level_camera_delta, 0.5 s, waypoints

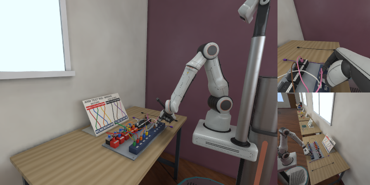R 185 447 1058, -45 81 37, 64 0 77, 0, tips 20 51 176, 23 81 177, 9 64 88, -14 61 79, -31 59 72. Base. Camera 533, 0 19 98, 100 -2 0

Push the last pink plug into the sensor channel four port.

R500506500500500500499t501509498i501492498m500500500r500500500l501500500 B500500500
